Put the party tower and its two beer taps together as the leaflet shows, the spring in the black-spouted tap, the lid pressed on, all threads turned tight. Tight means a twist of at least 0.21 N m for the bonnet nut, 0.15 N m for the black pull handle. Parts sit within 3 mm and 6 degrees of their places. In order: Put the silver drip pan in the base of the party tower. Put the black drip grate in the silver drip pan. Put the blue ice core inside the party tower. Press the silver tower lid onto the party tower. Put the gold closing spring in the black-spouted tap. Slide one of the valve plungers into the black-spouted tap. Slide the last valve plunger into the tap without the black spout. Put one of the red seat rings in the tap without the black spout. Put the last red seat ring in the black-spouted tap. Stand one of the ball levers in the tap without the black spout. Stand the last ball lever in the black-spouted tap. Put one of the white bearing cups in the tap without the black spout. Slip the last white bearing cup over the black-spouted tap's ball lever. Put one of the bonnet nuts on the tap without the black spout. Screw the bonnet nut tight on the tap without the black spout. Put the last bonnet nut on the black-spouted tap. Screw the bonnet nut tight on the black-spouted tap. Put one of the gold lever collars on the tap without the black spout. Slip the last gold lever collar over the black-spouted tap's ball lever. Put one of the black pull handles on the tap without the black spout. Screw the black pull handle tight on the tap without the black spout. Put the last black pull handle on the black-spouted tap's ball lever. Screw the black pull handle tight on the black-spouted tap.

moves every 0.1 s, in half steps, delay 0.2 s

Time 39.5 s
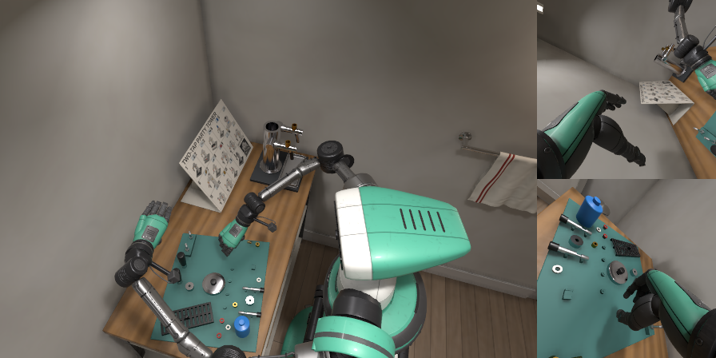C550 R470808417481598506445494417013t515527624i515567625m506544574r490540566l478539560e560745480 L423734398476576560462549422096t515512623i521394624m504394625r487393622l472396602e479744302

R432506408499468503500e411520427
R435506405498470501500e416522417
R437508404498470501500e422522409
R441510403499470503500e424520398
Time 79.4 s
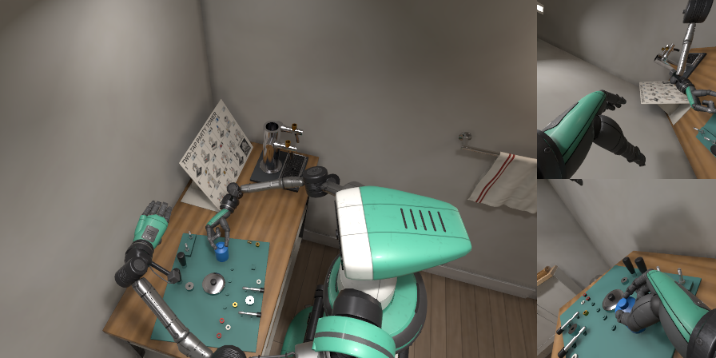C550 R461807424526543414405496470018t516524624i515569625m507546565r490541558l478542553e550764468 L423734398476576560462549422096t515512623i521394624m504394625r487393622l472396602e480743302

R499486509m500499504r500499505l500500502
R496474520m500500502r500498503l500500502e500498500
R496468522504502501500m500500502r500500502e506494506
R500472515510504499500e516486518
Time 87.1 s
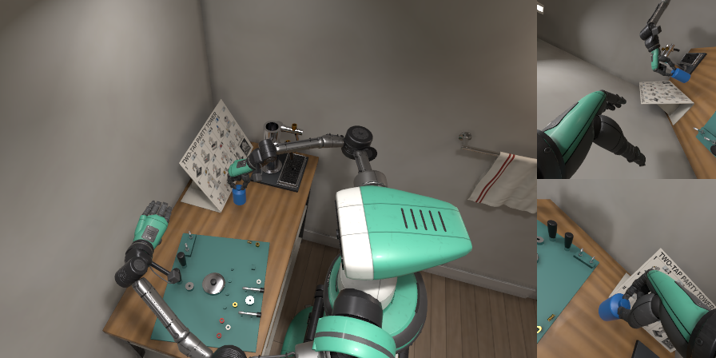C550 R477773467500600500401500513005t515532624i516561625m506545562r490543556l478542551e584731486 L423734398476576560462549422096t515512623i521394624m504394625r487393622l472396602e480743302

R537438593
R537440593
R537440593
R537440593
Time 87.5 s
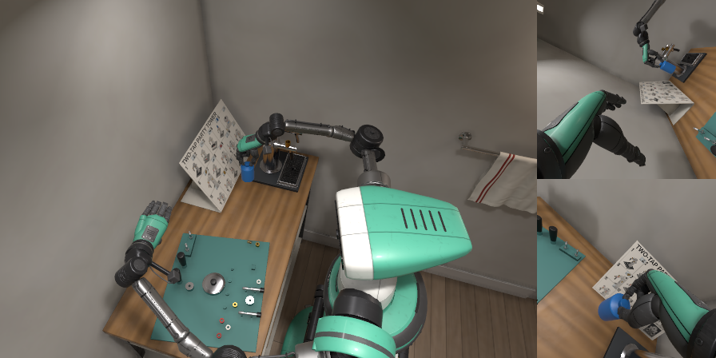C550 R486759488500600500401500513005t515532624i516561625m506545562r490543556l478542551e592729485 L423734398476576560462549422096t515512623i521394624m504394625r487393622l472396602e480743302

R537440593
R537442593
R538446595
R540448595
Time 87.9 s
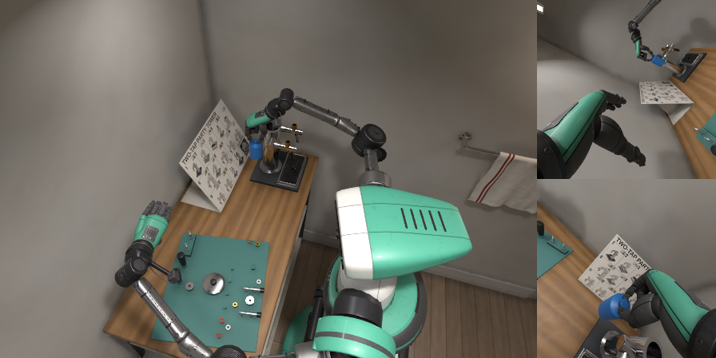C550 R493748505500600500401500513005t515532624i516561625m506545562r490543556l478542551e594728485 L423734398476576560462549422096t515512623i521394624m504394625r487393622l472396602e480743302

R542454596
R543460600e466478500 Le500502500
R541474592
R538492576
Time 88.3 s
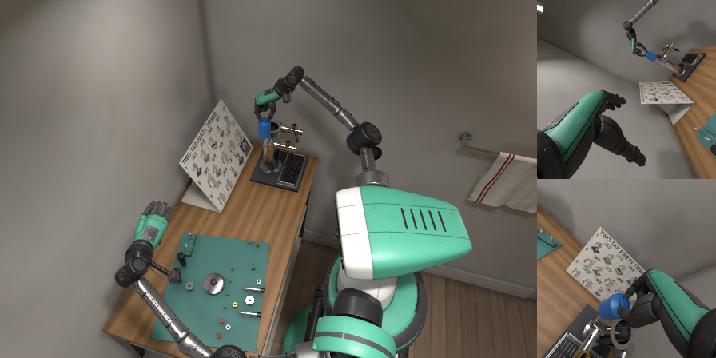C550 R502737528500600499401500513005t515532624i516561625m506545562r490543556l478542551e589726485 L423734398476576560462549422096t515512623i521394624m504394625r487393622l472396602e480743302

R526512551
R514522525
R504522507
R502516499
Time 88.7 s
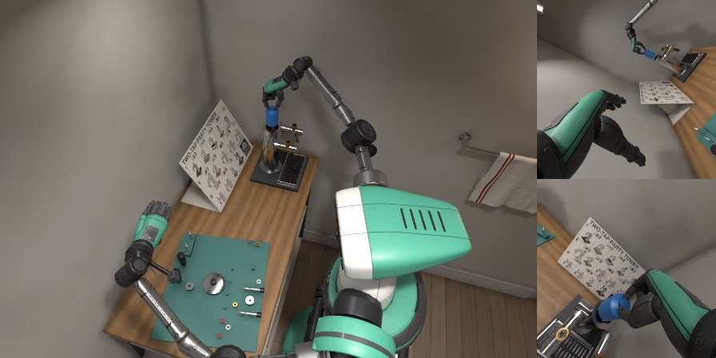C550 R508737542500600499401500513005t515532624i516561625m506545562r490543556l478542551e584723485 L423734398476576560462549422096t515512623i521394624m504394625r487393622l472396602e480744302

hold
R500500500
hold
hold
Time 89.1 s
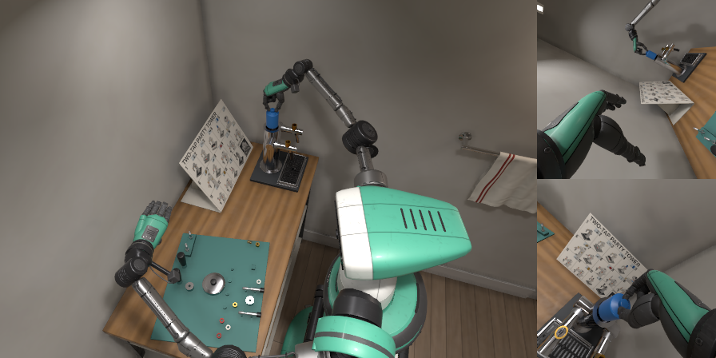C550 R509740542500600500401500513005t515532624i516561625m506545562r490543556l478542551e585724485 L423734398476576560462549422096t515512623i521394624m504394625r487393622l472396602e480744302

hold
hold
hold
hold
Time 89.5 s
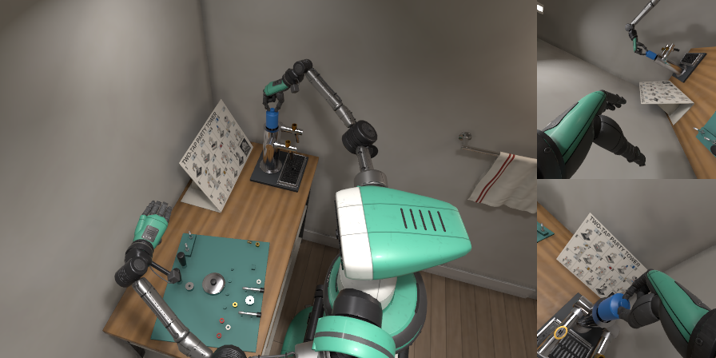C550 R509740542500600500401500513005t515532624i516561625m506545562r490543556l478542551e585724485 L423734398476576560462549422096t515512623i521394624m504394625r487393622l472396602e480744302

R501498497
hold
hold
hold
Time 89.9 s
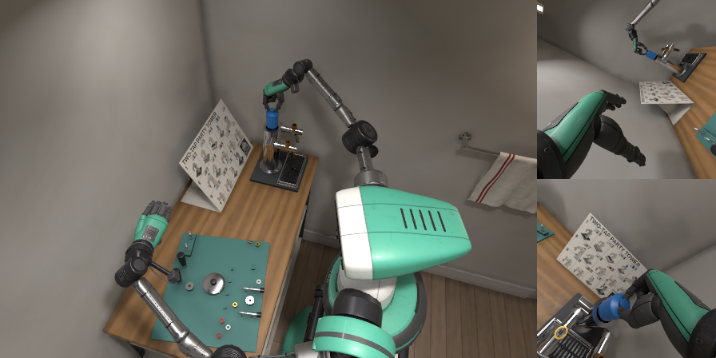C550 R509740542500600500401500513005t515532624i516561625m506545562r490543556l478542551e585724485 L423734398476576560462549422096t515512623i521394624m504394625r487393622l472396602e480744302

R503498501
R503500503
R503502501
R501502502
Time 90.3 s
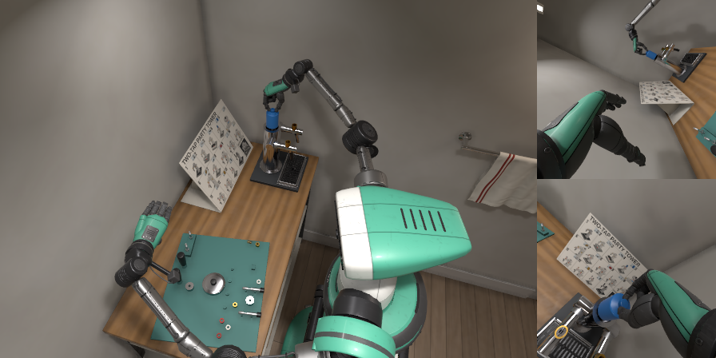C550 R509740542500600500401500513005t515532624i516561625m506545562r490543556l478542551e585724485 L423734398476576560462549422096t515512623i521394624m504394625r487393622l472396602e480744302

R501502502
hold
R501500497
hold
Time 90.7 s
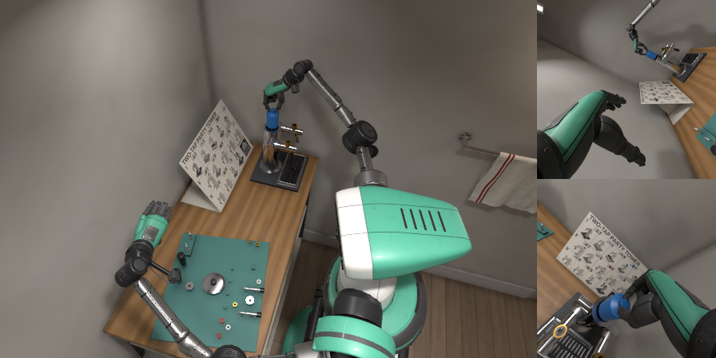C550 R509740543500600500401500513005t515532624i516561625m506545562r490543556l478542551e585724485 L423734398476576560462549422096t515512623i521394624m504394625r487393622l472396602e480744302

hold
hold
R500498500
hold
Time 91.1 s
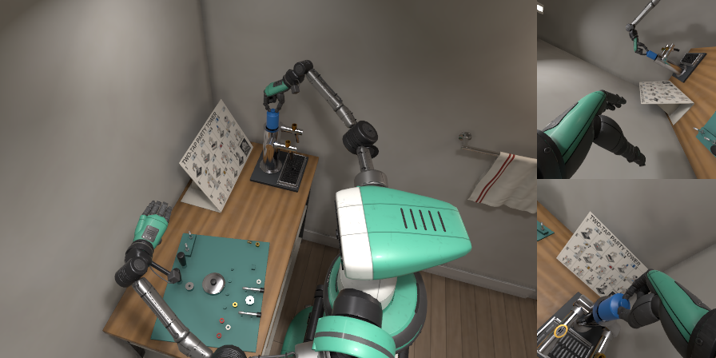C550 R509741542500600500401500513005t515532624i516561625m506545562r490543556l478542551e585724485 L423734398476576560462549422096t515512623i521394624m504394625r487393622l472396602e480744302

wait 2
R500498500
R498500501
R498506501
R500510500
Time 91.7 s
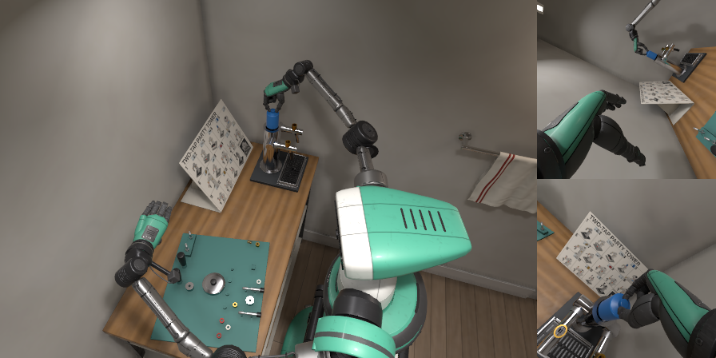C550 R509741543500600500401500513005t515532624i516561625m506545562r490543556l478542551e585724485 L423734398476576560462549422096t515512623i521394624m504394625r487393622l472396602e480744302

R502512499
R502516499
R500526500
R500538500
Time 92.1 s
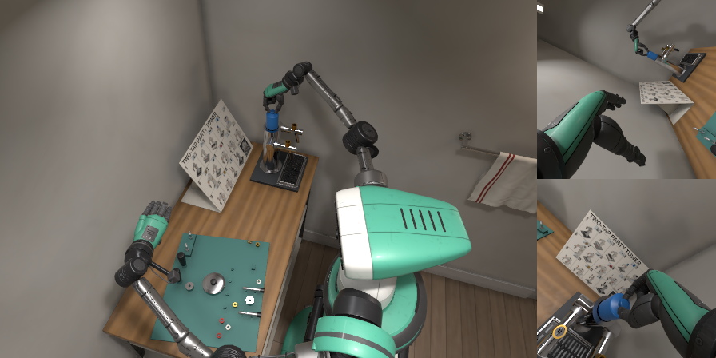C550 R509743543500600500401500513005t515532624i516561625m506545562r490543556l478542551e586725485 L423734398476576560462549422096t515512623i521394624m504394625r487393622l472396602e480744302

R500548500
R502552499
R502552499
R501550497
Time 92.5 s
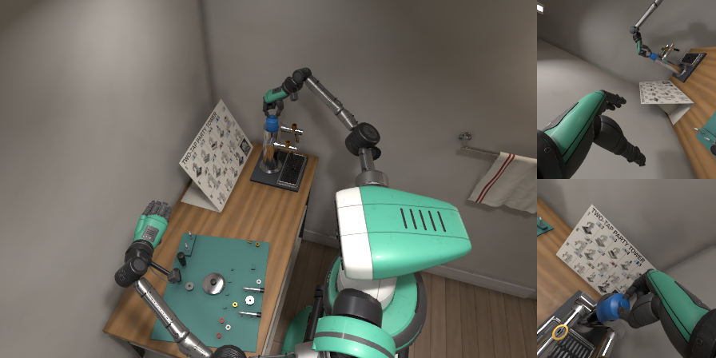C550 R509750543500600500401500513005t515532624i516561625m506545562r490543556l478542551e589727486 L423734398476576560462549422096t515512623i521394624m504394625r487393622l472396602e480744302

R500544500
R500536500
R500520500
hold
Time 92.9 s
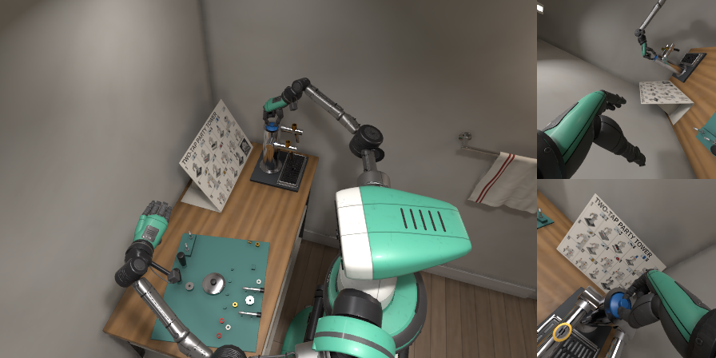C550 R509761543500600500401500513005t515532624i516561625m506545562r490543556l478542551e592729485 L423734398476576560462549422096t515512623i521394624m504394625r487393622l472396602e480744302

hold
Rt501511497i501490497
Rt500504499i500497499
Rt500499500i500501500
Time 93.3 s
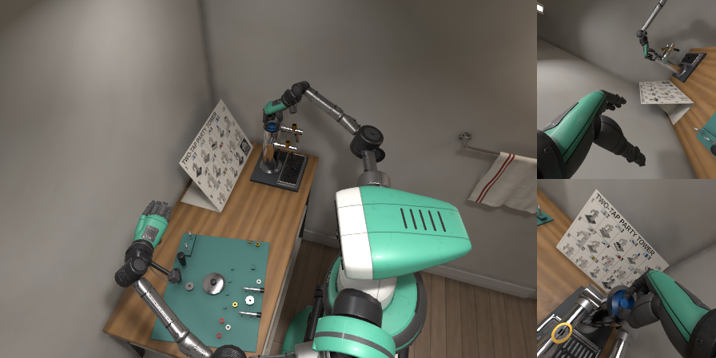C550 R509764543500600500401500513005t515532624i516561625m506545562r490543556l478542551e592730485 L423734398476576560462549422096t515512623i521394624m504394625r487393622l472396602e480744302

Rt500499500i500501500
Rt500498500i500501500
Rt500498500i500502500
hold
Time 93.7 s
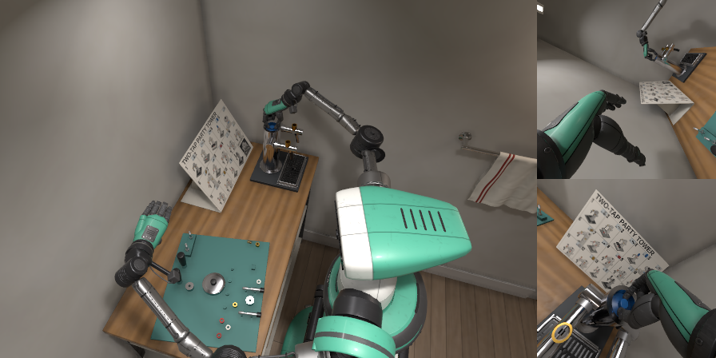C550 R509764543500600500401500513008t515531624i515563625m506545562r490543556l478542551e592730485 L423734398476576560462549422096t515512623i521394624m504394625r487393622l472396602e480744302

hold
R499498498i500502500
R499482496
R496464489
R486460460t500499500m500499503r500499502l500499501
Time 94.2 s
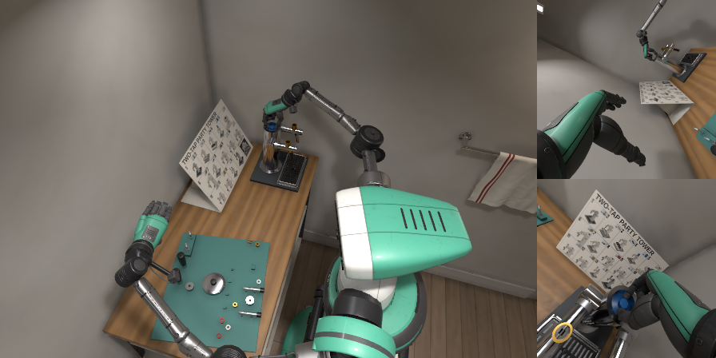C550 R509763543500600500401500513010t515529624i516564625m506545562r490543556l478542551e592730485 L423734398476576560462549422096t515512623i521394624m504394625r487393622l472396602e480744302

R476468428t500498500m500499507r500497503l501498505
R469486405i500501500m500499509r500498506l500499504
R464502396r500499504l501498504
R463518392m500500505r500500503l501499504
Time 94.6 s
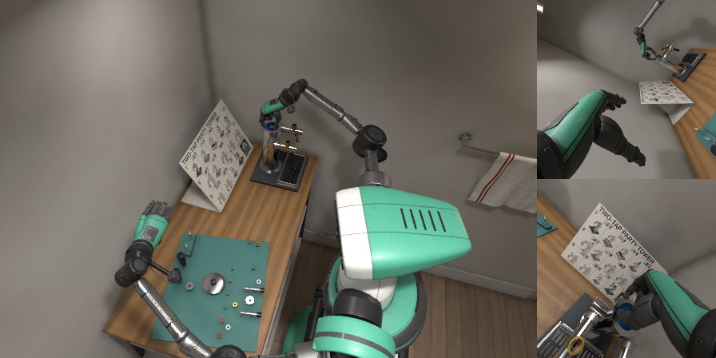C550 R505757533500600500401500513011t515528624i516566625m506543567r490541558l478540553e595729485 L423734398476576560462549422096t515512623i521394624m504394625r487393622l472396602e480744302

R463528394r500500502l501499504
R464536396m500500502r500500502
R464540398r500500502
R464544398500500500500m500501501r500500502l500500501
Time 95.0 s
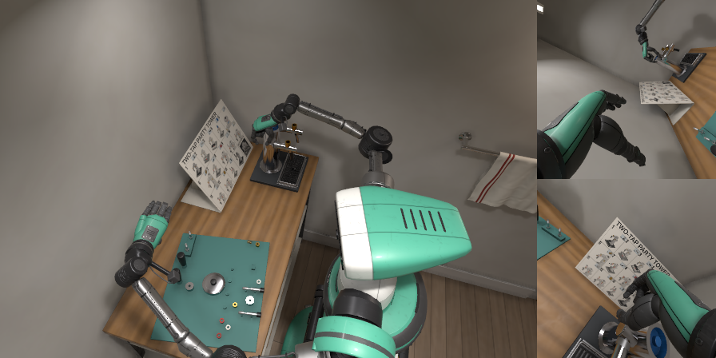C550 R499760514500600500401500514012t515527624i516567625m506543573r490540562l479539557e600729484 L423734398476576560462549422096t515512623i521394624m504394625r487393622l472396602e480744303

R465548400r500500502
R465548402r500500502
R465548402
R465548400e466506506
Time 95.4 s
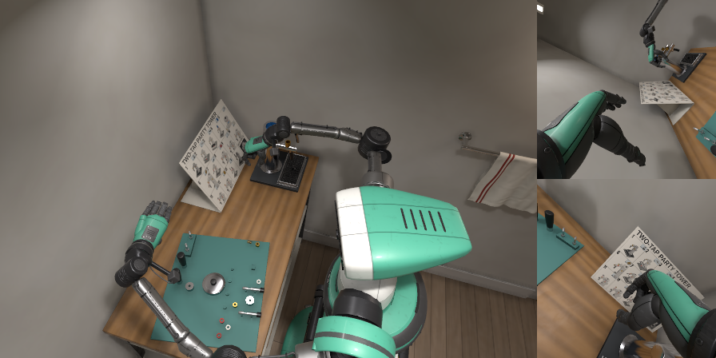C550 R491769493500600501401500514013t515527624i516567625m506544574r490540565l479539559e599730484 L423734398476576560462549422096t515512623i521394624m504394625r487393622l472396602e480743303

R467548399e460504506
R467546399
R469548399
R469546399
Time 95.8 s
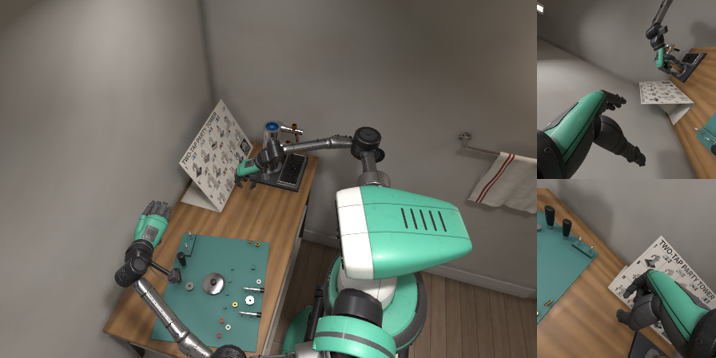C550 R483780470500600500401500514013t515527624i516567625m506544574r490540566l479539559e592732485 L423734398476576560462549422096t515512623i521394624m504394625r487393622l472396602e480743302

R469544399
R470542396
R470542396e420520485
R470544396e416518480
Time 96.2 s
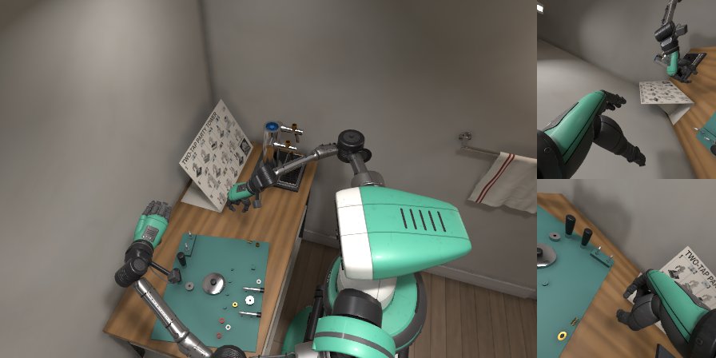C550 R477790449500600500401500514013t515527624i516567625m506544574r490540566l479539559e579735485 L423734398476576560462549422096t515512623i521394624m504394625r487393622l472396602e480744303

R468542397
R470542396
R470540396
R472540396
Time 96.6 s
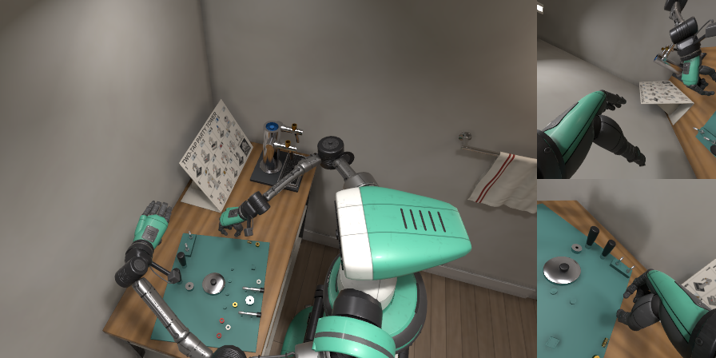C550 R470799428501600500401500514013t515527624i516567625m506544574r490540566l479539559e562739481 L423734398476576560462549422096t515512623i521394624m504394625r487393622l472396602e480744303

R472540396e420528443
R473538399e427526439
R474532408e435522438
R483526430
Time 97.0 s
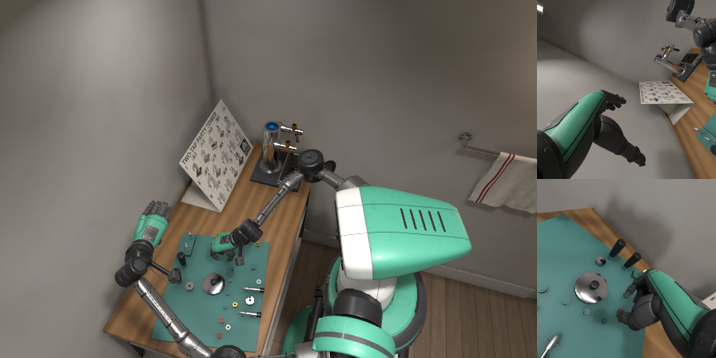C550 R464807407501600500401501514013t515527624i516567625m506544574r490540566l479539559e544746471 L423734398476576560462549422096t515512623i521394624m504394625r487393622l472396602e479744303

R488516455
R495508476
R498502488
R499500496
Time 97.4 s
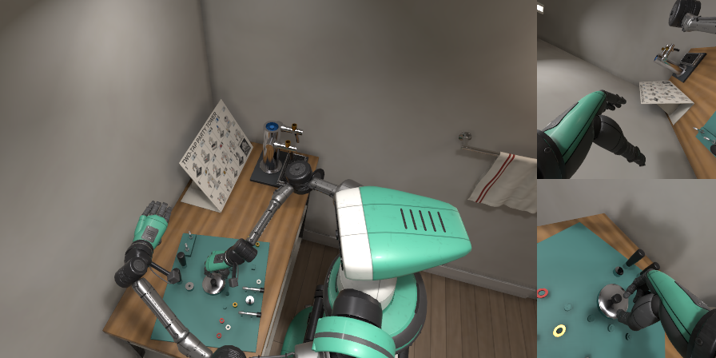C550 R460812394501600501401501514013t515527624i516567625m506544574r490540566l479539559e534750461 L423734398476576560462549422096t515512623i521394624m504394625r487393622l472396602e480744302

hold
R500500500
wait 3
R490508503t500495500i499505500
R478518505
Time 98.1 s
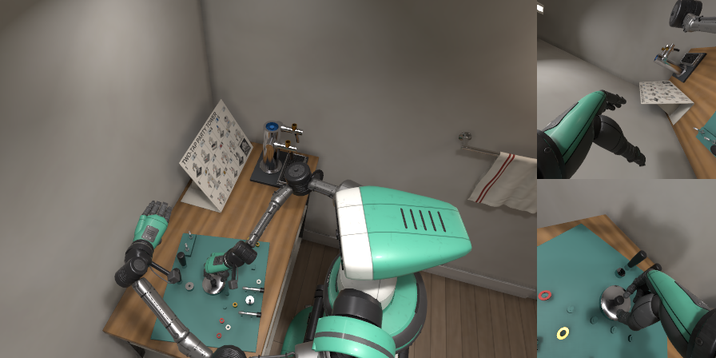C550 R460812393500600500401500514013t515527624i516567625m506544574r490540566l479539559e533751460 L423734398476576560462549422096t515512623i521394624m504394625r487393622l472396602e480744302

R478526505
R484526503
R492524502
R498518501
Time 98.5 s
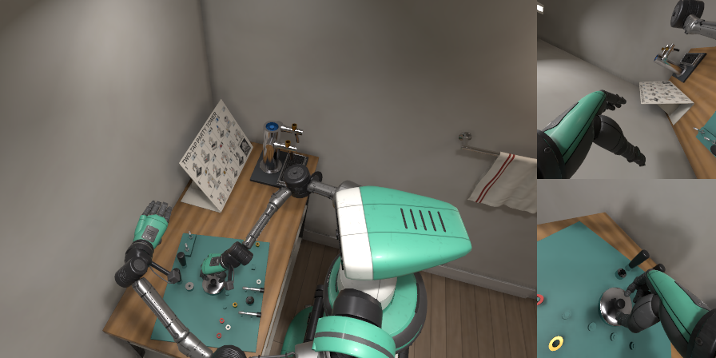C550 R457815393501600500401500514019t515523624i515571625m506544574r490540566l479539559e532752458 L423734398476576560462549422096t515512623i521394624m504394625r487393622l472396602e480744302

R502512499
R502506499
hold
R500500500
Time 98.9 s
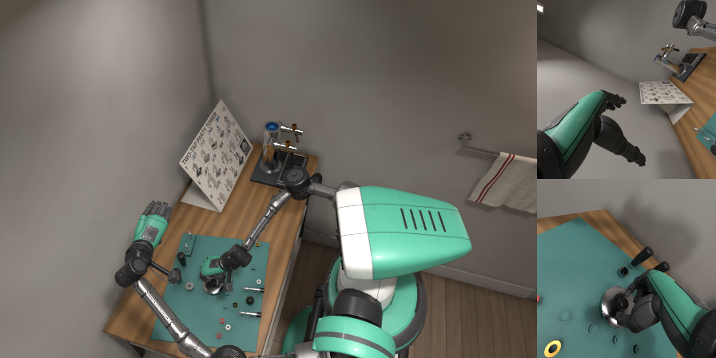C550 R456820394500600500401500514020t515523624i515572625m506544574r490540566l479539559e532754457 L423734398476576560462549422096t515512623i521394624m504394625r487393622l472396602e480743302

hold
hold
hold
R500500500
R499500503
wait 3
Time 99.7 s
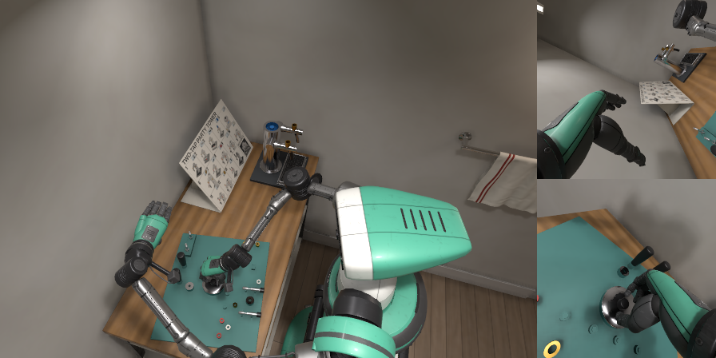C550 R456820394500600500401500514020t515523624i515572625m506544574r490540566l479539559e532754457 L423734398476576560462549422096t515512623i521394624m504394625r487393622l472396602e480744302

Rt500504500i500496500
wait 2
Rt500503500i500496500
Rt500503500i500496500
Ri500496500
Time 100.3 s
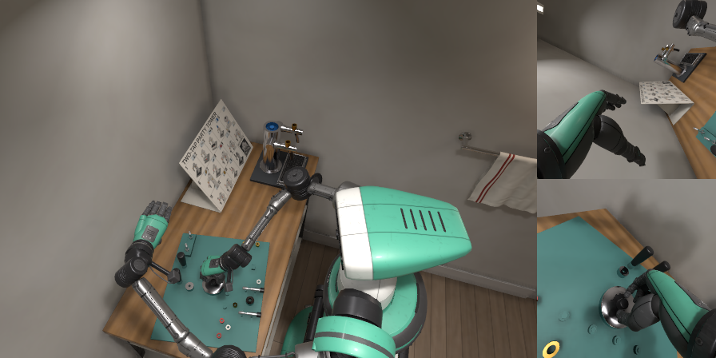C550 R456820394500600500401500514015t515526624i515568625m506544574r490540566l479539559e532754457 L423734398476576560462549422096t515512623i521394624m504394625r487393622l472396602e480744302

Rt500503500i500496500
Rt500503500i500496500
Rt500501500i500496500
Rt500498500i501495500
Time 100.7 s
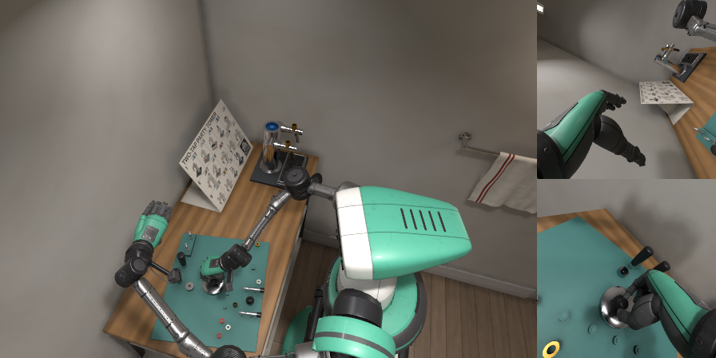C550 R456820394500600500401500514010t515529624i515564625m506544574r490540566l479539559e532754457 L423734398476576560462549422096t515512623i521394624m504394625r487393622l472396602e480744302

Rt500506498i501494498r500500499
Rt501515496i502487495m500500497r500500497l501501498
Rt502522493i503483493
Rm500500497r500500497l501500497
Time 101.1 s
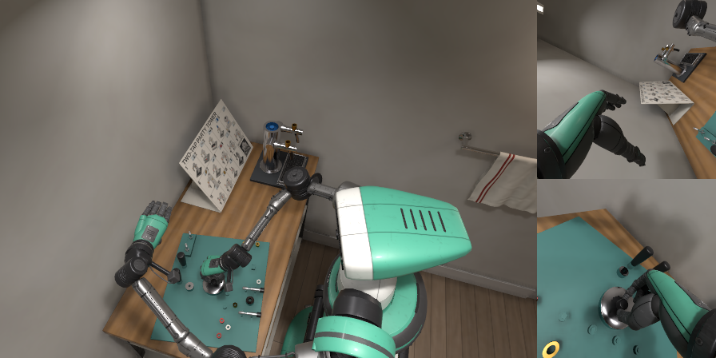C550 R456820394500600500401500514009t515528624i516561626m506544574r490540566l479539559e532754457 L423734398476576560462549422096t515512623i521394624m504394625r487393622l472396602e480744302

R500492500m500500497r500500497l500500498
R500480500t502519494m500500497l500500498
R500470500i502483494m500500497r500500497l500500498
R502470499
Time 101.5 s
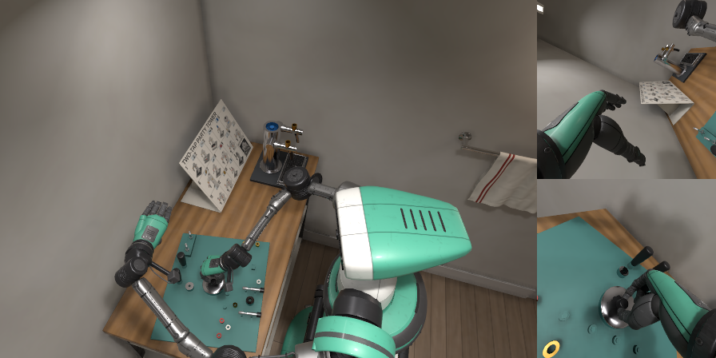C550 R456819394500600500401500514007t515531624i516561625m506544570r490540562l479539556e532754457 L423734398476576560462549422096t515512623i521394624m504394625r487393622l472396602e480744302

R500476500m500500497r500501497l500501498
Re499488503
R500496500i503482493m500500497r500501498l500501498
hold
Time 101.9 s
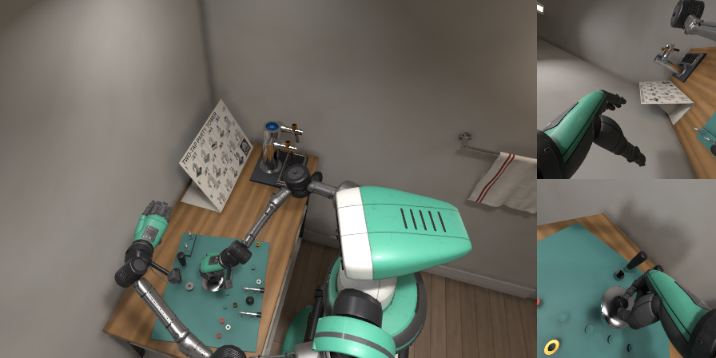C550 R456814394500600500401500514007t515531624i515561625m506544567r490540559l479540554e532752458 L423734398476576560462549422096t515512623i521394624m504394625r487393622l472396602e480743302

Rm500500497r499501498l500501498
hold
R501496504
R508488520m500501499r500502499
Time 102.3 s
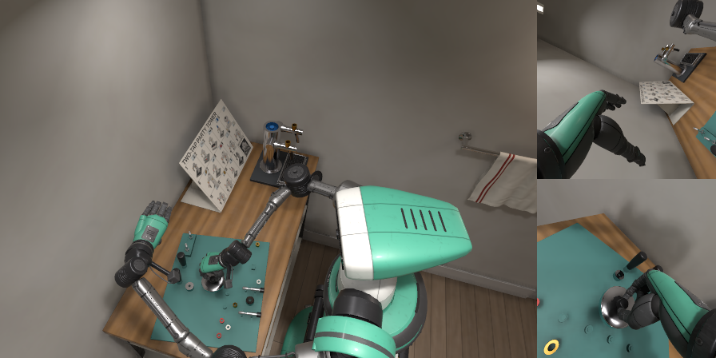C550 R456814394500600500401500514007t515531624i515561625m507544564r490541557l478541552e532751458 L423734398476576560462549422096t515512623i521394624m504394625r487393622l472396602e480743302

R515474543
R524460570
R530452589e560466565
R533448599e571462568
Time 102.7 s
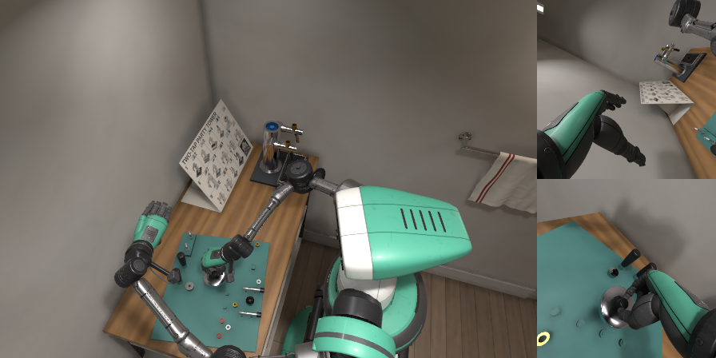C550 R458811400500600500401500514007t515531624i515561625m507545562r490543556l478542551e535750462 L423734398476576560462549422096t515512623i521394624m504394625r487393622l472396602e480743302

R535446600e578462562
R535444600e582464554
R535444600e583468546
R535446600e585470539
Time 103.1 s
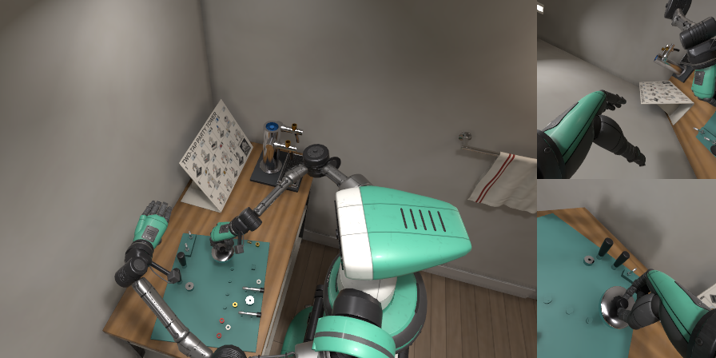C550 R465800420500600500401500514007t515531624i515561625m507545562r490543556l478542551e549743475 L423734398476576560462549422096t515512623i521394624m504394625r487393622l472396602e480744303

R533446601e585470532
R533446601e583472525
R536446602
R536444602
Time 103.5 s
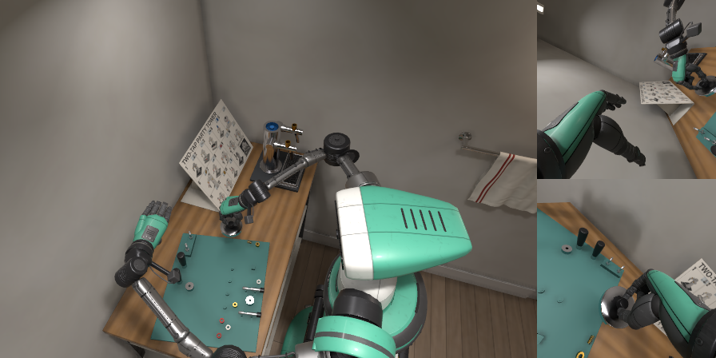C550 R472789440500600500401500514007t515531624i515561625m507545562r490543556l478542551e566737483 L423734398476576560462549422096t515512623i521394624m504394625r487393622l472396602e480743302

R535446600
R535446600
R535448600
R535446600
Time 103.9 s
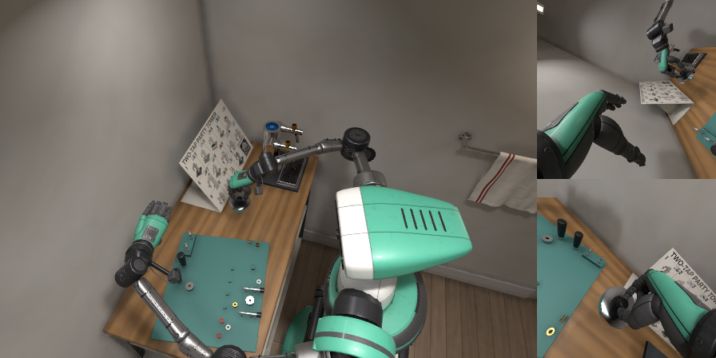C550 R479778461500600500401500514007t515531624i515561625m507545562r490543556l478542551e583733486 L423734398476576560462549422096t515512623i521394624m504394625r487393622l472396602e480743302

R537446600
R538446601
R538448601
R537448600
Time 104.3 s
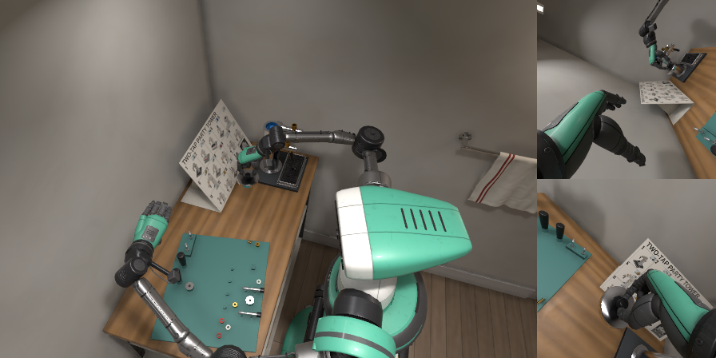C550 R486769479500600500401500514007t515531624i515561625m507545562r490543556l478542551e594730485 L423734398476576560462549422096t515512623i521394624m504394625r487393622l472396602e480743302

R537448600
R538450601
R538454603
R538460603
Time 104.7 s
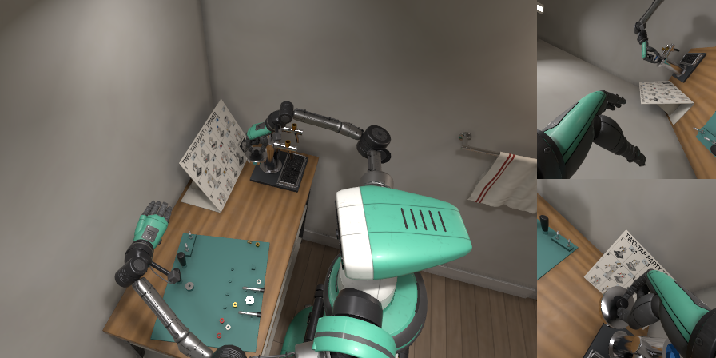C550 R494757503500600500401500514007t515531624i515561625m507545562r490543556l478542551e598729485 L423734398476576560462549422096t515512623i521394624m504394625r487393622l472396602e480743302

R538462603
R539470605
R539480605
R533498592e465490502 Le500502500
